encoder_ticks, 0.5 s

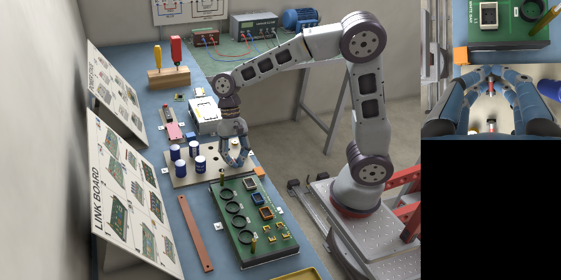R joints 28 14 109 23 71 -38, 736 -115 24, -1 42 -91, 100 0 -1, 0, tips 18 -6 147, 18 8 147, -18 12 148, -18 -12 148. Torso joints 148. Base. Camera 1037 592 715, -23 -75 -62, -96 29 0
2361,2203,3287,2308,2860,1619,0,18,-6,147,18,8,147,-18,12,148,-18,-12,148,148,0,0,2048

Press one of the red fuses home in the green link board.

2342,2167,3253,2306,2919,1663,0,18,-4,145,18,3,144,-18,4,145,-18,-4,144,148,0,0,2048
